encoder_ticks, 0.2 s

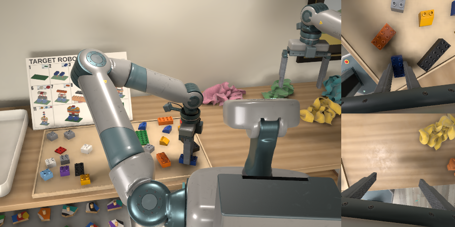R joints 134 29 -121 71 -53 97 -146, 654 -261 259, 0 0 -100, 0 -100 0, 128. L joints 127 31 -123 122 112 -65 154, 489 144 28, 0 0 -100, 97 -22 0, 30. Torso joints 447. Base. Camera -571 167 859, 85 3 -52, 4 -100 1
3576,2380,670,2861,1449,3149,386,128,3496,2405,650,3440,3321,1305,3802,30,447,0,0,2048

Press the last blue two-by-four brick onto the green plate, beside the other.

3576,2380,670,2862,1449,3149,386,128,3506,2408,659,3434,3338,1291,3789,0,447,0,0,2048
